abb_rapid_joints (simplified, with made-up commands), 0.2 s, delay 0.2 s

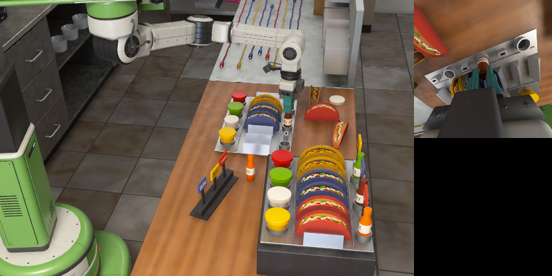R joints -55 75 88 75 -75 -88 5, 867 133 924, 0 0 -100, -43 -90 0, 17. Torso joints 459. Base. Camera 595 -1459 1917, -1 82 -57, 100 -2 -4
MoveAbsJ [-54.6,75.5,87.8,74.6,-75.4,-88.4,5.3], v10, fine, tool0;
g_MoveTo 17.1;
Set_torso [459.1];
Set_base [0.0,0.0,0.0];

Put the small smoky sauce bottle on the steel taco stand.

MoveAbsJ [-54.5,75.3,88.0,74.5,-75.0,-88.3,5.3], v10, fine, tool0;
g_MoveTo 14.2;
